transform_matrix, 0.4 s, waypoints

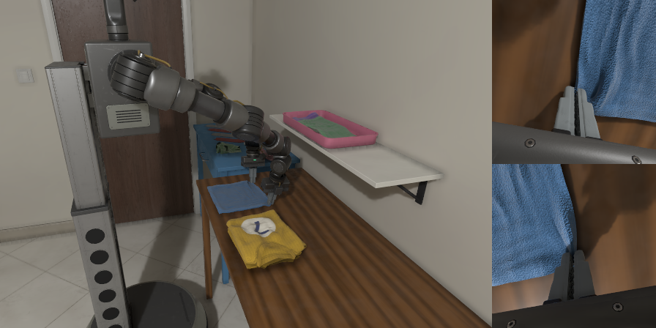R 582 -67 17, -5 27 -96, 100 -6 -7, 3. L 593 160 17, -8 -19 -98, -100 5 7, 3. Base. Camera 19 -1168 699, 35 86 -38, 93 -37 1
right matrix: 0.076 0.996 -0.055 0.582 0.962 -0.059 0.266 -0.067 0.261 -0.073 -0.963 0.017; gripper: 0.003
left matrix: -0.040 -0.996 -0.079 0.593 -0.980 0.055 -0.189 0.160 0.192 0.069 -0.979 0.017; gripper: 0.003
base: 0.000 0.000 0.000

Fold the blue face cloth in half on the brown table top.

right matrix: 0.072 0.997 -0.041 0.582 0.964 -0.059 0.261 -0.068 0.257 -0.059 -0.965 0.021; gripper: 0.004
left matrix: -0.043 -0.997 -0.066 0.592 -0.981 0.055 -0.186 0.162 0.189 0.056 -0.980 0.020
